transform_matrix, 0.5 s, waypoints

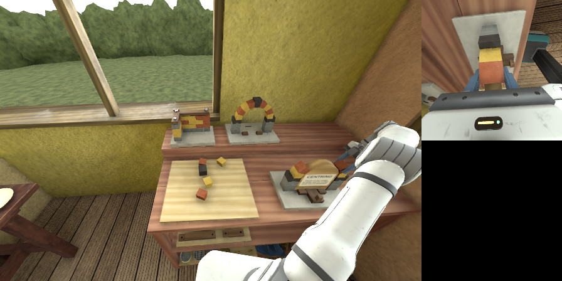R 568 -408 195, -5 34 -94, -99 -16 0, 48. Base. Head 8 39. Camera 8 162 753, 77 10 -63, 13 -99 0
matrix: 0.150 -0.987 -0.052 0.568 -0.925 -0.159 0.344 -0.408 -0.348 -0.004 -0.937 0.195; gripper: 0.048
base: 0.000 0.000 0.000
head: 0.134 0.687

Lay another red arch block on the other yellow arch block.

matrix: 0.150 -0.987 -0.051 0.568 -0.930 -0.159 0.332 -0.404 -0.336 -0.002 -0.942 0.194; gripper: 0.040
head: 0.142 0.687
